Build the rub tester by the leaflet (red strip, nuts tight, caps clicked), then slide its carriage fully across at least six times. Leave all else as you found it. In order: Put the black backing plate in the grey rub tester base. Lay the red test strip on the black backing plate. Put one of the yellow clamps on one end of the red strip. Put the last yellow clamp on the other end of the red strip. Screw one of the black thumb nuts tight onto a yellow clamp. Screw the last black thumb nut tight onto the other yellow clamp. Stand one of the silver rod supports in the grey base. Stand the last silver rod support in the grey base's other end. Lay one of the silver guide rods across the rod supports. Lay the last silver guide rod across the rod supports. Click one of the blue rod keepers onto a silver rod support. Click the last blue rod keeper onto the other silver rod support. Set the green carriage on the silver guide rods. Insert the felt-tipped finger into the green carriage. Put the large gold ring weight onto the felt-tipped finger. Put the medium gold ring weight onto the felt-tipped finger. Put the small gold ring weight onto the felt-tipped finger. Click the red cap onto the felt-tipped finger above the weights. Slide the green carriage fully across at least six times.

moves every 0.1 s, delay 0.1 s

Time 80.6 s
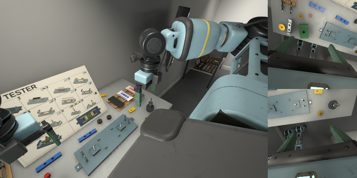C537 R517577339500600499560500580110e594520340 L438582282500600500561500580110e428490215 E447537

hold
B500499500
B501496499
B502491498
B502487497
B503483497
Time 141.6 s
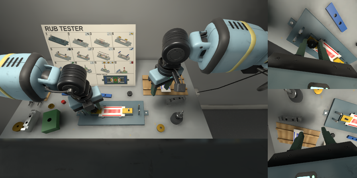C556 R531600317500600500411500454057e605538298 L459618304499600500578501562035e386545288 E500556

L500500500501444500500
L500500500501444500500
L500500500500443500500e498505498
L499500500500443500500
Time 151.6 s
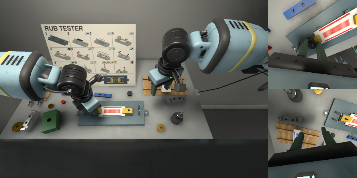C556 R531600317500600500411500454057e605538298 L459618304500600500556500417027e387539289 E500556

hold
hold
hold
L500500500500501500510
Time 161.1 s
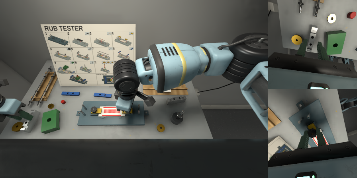C556 R498614303500600500474500403025e574546307 L390615294500600500600500498033e357543226 E500556

R500510500
R500509500
R500505500
hold
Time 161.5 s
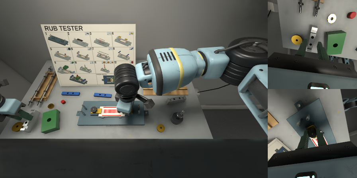C556 R498617303500600500474500403025e574548307 L390615294500600500600500498033e357543226 E500556

hold
R500501500500522500500
R500502500500545500500e500504499
R500502500500555500500
R500502500500555501500
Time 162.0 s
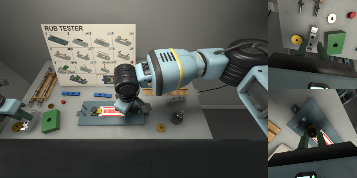C556 R498618303500600500438500422025e574550306 L390615294500600500600500498033e357542226 E500556

R500502500500556501500
R501502501500555500500e501506499
R501502501500555500500
R501502501500556500500
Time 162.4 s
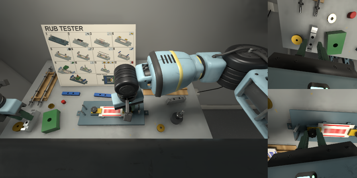C556 R498618303500600500400500491025e574553306 L390615294500600500600500498033e357543226 E500556

R501502501500556501500
R502502500500556501500e502508499
R502502500500555500500
R502502500500555500500
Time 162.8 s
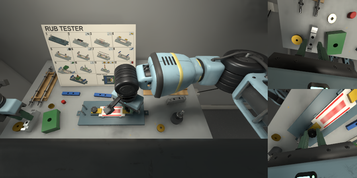C556 R497617303499600500425499566024e575556305 L390615294500600500600500498033e357543226 E500556

R502502500500556500500
R502502500500556500500e501509497
R502502500500556500500
R502502500500556500500
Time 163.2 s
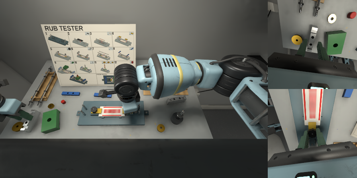C556 R497618303499600501495499600024e575561304 L390615294500600500600500498033e357542226 E500556

R502502499500556500500e501511497
R502502499500556500500
R502502499499555500500
R502502499500555501500
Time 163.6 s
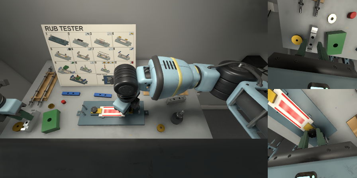C556 R497618303500600501569500572024e575566303 L390615294500600500600500498033e357543226 E500556

R502502499500556501500e502512496
R502502499499556501500
R502502498499555501500
R502502498500556501500
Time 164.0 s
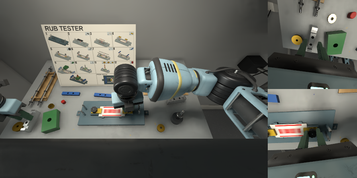C556 R498618304500600500600500500024e574571301 L390615294500600500600500498033e357543226 E500556

R502502498500555500500e500514494
R502502498500555500500
R502502498500556501500
R502502498500553500510e499515493
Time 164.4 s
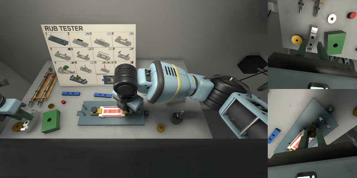C556 R498618303500600500576500436024e574575299 L390615294500600500600500498033e357543226 E500556

R502502498500534500500
R500501500500514500500
R499499501
R499499501500497500500
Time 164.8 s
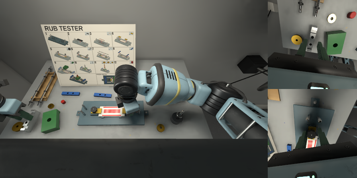C556 R498618303500600500534500406034e573579297 L390615294500600500600500498033e357543226 E500556

R499499500500477500500
R499499500500456500500e504480510
R500500500500446500500e506471513
R501500501499444500500
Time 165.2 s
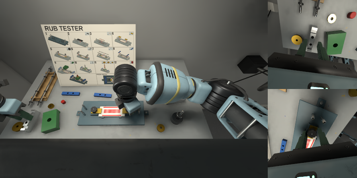C556 R497618303500600500571500429034e574572300 L390615294500600500600500498033e357542226 E500556

R500500500499444500500
R500500500500444500500
R500500500500444500500e501485505
R500499500499443500500
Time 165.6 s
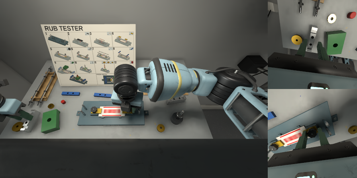C556 R498618303500600500600500504034e575566303 L390615294500600500600500498033e357543226 E500556

R500499500499443500500
R500500500500444500500
R500500500500444500500
R500500500500444500500e499488503
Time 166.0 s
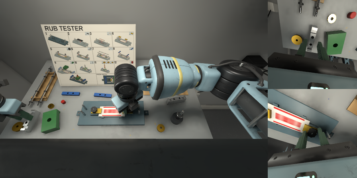C556 R498618303500600500565500576034e575562304 L390615294500600500600500498033e357543226 E500556

R499500501500444500500
R499500500500446500500e499496501
R500500500500445500500
R500500500500444500500
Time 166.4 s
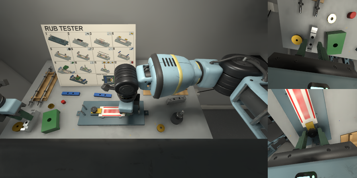C556 R498618303500600500499500600034e575559305 L390615294500600500600500498033e357543226 E500556

R500500500500444499500
R500500500500443499500
R500499500500444500500
R500500500500443500500e500489502
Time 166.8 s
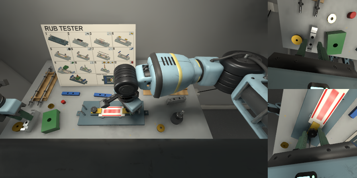C556 R498618303500600500419500559034e574555305 L390615294500600500600500498033e357543226 E500556

R500500500500443500500
R500500500500444500500
R500500500500444499500
R500500500500446500466
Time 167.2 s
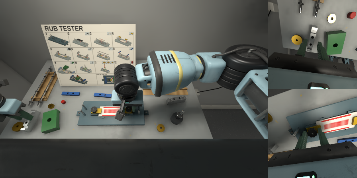C556 R498618303500600500402500480034e574552306 L390615294500600500600500498033e357543226 E500556

R500500500500464500500
R500500500500484500500
hold
hold
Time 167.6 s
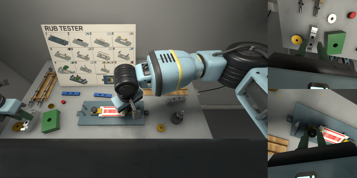C556 R497618303500600500420500440024e574551306 L390615294500600500600500498033e357543226 E500556

hold
hold
R500500500500523500500e500499500
R500500500500546500500
R500500500500555500500
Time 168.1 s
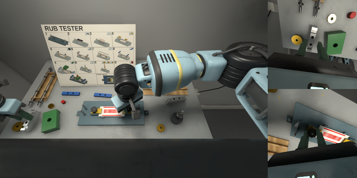C556 R497618303500600500409500460024e574552306 L390615294500600500600500498033e357543226 E500556

R501500500500556500500
R501500500500557500500e501506499
R501500500500557500500
R500500500500556500500
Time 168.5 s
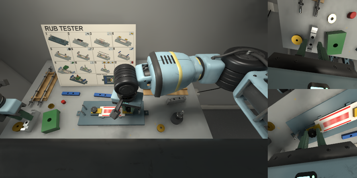C556 R498618303500600500408500540024e574555306 L390615294500600500600500498033e357543226 E500556

R500500500500556500500
R501500500500557500500e502508498
R501500500501557500500
R501500500501556500500
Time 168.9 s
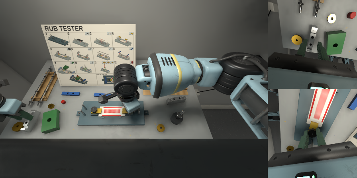C556 R497618303500600499458501591024e574558305 L390615294500600500600500498033e357543226 E500556

R501500500501556500500e501509498
R501500500501556500500
R501500500501556500500
R501500500501556500500e500510497
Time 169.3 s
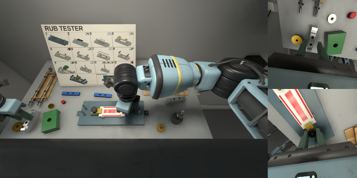C556 R498618303500600499539501592024e575562304 L390615294500600500600500498033e357543226 E500556

R501500500501557500500
R501500500501556500500
R501501500501556500500e499511496
R501501500501557500500
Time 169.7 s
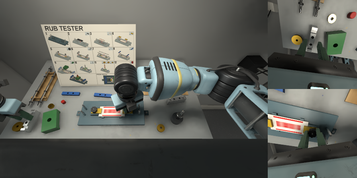C556 R497618303500600499597501524024e575568302 L390615294500600500600500498033e357542226 E500556

R501501500501557499500
R501501500501557499500
R501501500500556499500e498513495
R501501499500556500500
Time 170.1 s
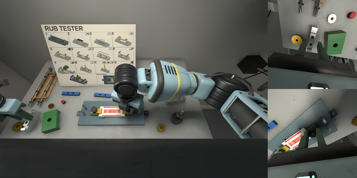C556 R497618303500600500583500444024e574575299 L390615294500600500600500498033e357543226 E500556

R501501499500552499510
R501501499500534499500
R501501500500511500500
R500500500500480500500e502492504
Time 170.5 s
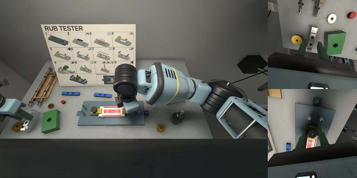C556 R498618303500600499536499407034e573579297 L390615294500600500600500498033e357543226 E500556

R499499500500456500500
R500499500500446500500
R500500500500444500500
R500500500500443500500e503483507
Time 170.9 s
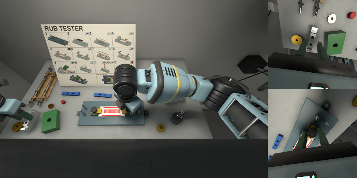C556 R498618303500600500577500436034e574574299 L390615294500600500600500498033e357543226 E500556

R500500500500443500500
R500500500499444500500
R500500500499444500500
R500499500500444500500
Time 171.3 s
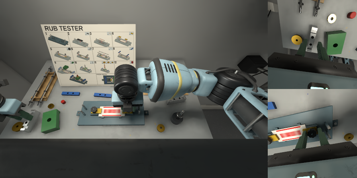C556 R498618303500600500597500524034e575567302 L390615294500600500600500498033e357543226 E500556

R500500500500443500500e500486504
R499500500500444500500
R500500501500444500500
R500500500500444500500
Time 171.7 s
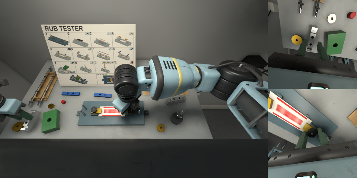C556 R498618303500600500547500588034e575562304 L390615294500600500600500498033e357543226 E500556

R500500500500444499500
R499499500500444499500e498487503
R500500500500444500500
R500499500500444500500
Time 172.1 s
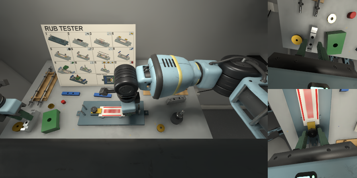C556 R497618303500600500467500594034e575558305 L390615294500600500600500498033e357542226 E500556

R500501500500444499500
R499499500500443500500
R500500500499444500500e499490502
R501500500500444500500
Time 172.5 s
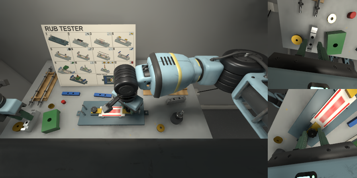C556 R498618303500600500408500539034e574554306 L390615294500600500600500498033e357543226 E500556

R500500500500444500500
R500500500500443500500
R499500500500447500466
R500500500500466500500
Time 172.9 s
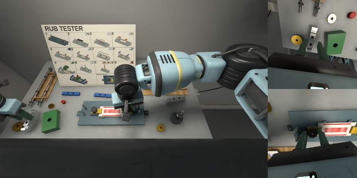C556 R498618303500600500405500468034e574552306 L390615294500600500600500498033e357543226 E500556

R500500500500490500500
R500500500500519500500e500499501
R500500500500543500500
R500500500500555500500
